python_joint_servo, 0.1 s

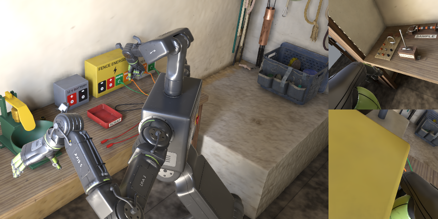R joints 89 80 -113 63 71 -69 114, 370 -723 58, 22 7 -97, -48 -86 -17, 1, tips 15 35 124, 16 55 126, 7 45 63, -10 43 56, -22 42 51. L joints 111 95 -76 130 86 -90 58, 351 370 323, 5 -17 -98, -94 -35 1, 96, tips 15 12 123, 21 -106 124, 4 -106 125, -13 -107 122, -28 -104 102. Torso joints 393. Base. Camera -169 1224 1181, 14 -82 -55, -97 -22 8
right.servo_j([1.562, 1.402, -1.967, 1.097, 1.236, -1.208, 1.998])
right.gripper.move(0.001)
right.move_thumb(0.015, 0.035, 0.124)
right.move_index(0.016, 0.055, 0.126)
right.move_middle(0.007, 0.045, 0.063)
right.move_ring(-0.010, 0.043, 0.056)
right.move_little(-0.022, 0.042, 0.051)
left.servo_j([1.945, 1.651, -1.332, 2.277, 1.503, -1.571, 1.018])
left.gripper.move(0.096)
left.move_thumb(0.015, 0.012, 0.123)
left.move_index(0.021, -0.106, 0.124)
left.move_middle(0.004, -0.106, 0.125)
left.move_ring(-0.013, -0.107, 0.122)
left.move_little(-0.028, -0.104, 0.102)
torso.move(0.393)
base.move(0.000, 0.000, 0.000)

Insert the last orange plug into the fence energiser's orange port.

right.servo_j([1.558, 1.390, -1.966, 1.077, 1.244, -1.202, 1.990])
right.gripper.move(0.000)
right.move_thumb(0.019, 0.057, 0.116)
right.move_index(0.020, 0.032, 0.115)
right.move_ring(-0.010, 0.043, 0.055)
right.move_little(-0.021, 0.041, 0.051)
left.servo_j([1.944, 1.649, -1.333, 2.277, 1.502, -1.571, 1.018])
